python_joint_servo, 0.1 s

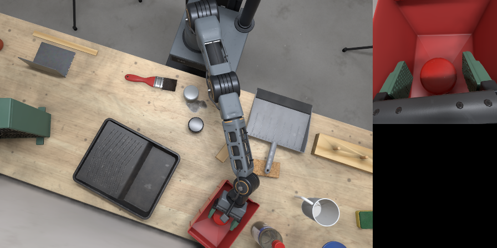R joints -31 72 31 -49 44 -112, 760 309 79, 79 -14 -60, -17 -98 0, 80. Torso joints 498. Camera 629 126 1173, -15 -5 -99, -32 95 0
arm.servo_j([-0.545, 1.250, 0.536, -0.863, 0.770, -1.959])
arm.gripper.move(0.080)
torso.move(0.498)

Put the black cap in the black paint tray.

arm.servo_j([-0.552, 1.157, 0.602, -0.845, 0.793, -1.981])
